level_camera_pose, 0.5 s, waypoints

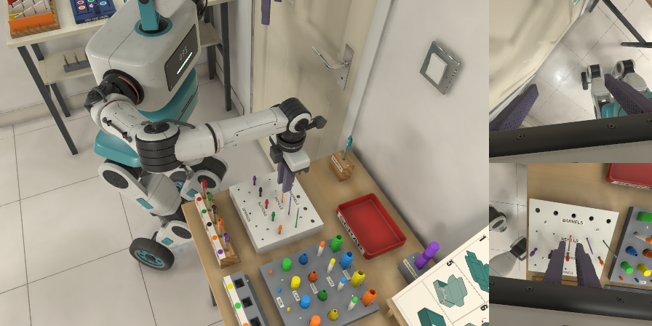R 108 895 640, 0 100 0, 38 0 -93, 19. L 87 703 1181, 0 100 0, -32 0 -95, 128. Base. Camera 988, 0 78 62, 100 0 0
R527724410500600500538500407019 L522676545500600500468500405128 B500500500

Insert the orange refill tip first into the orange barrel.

R527724410500600500538500407000 L522676546
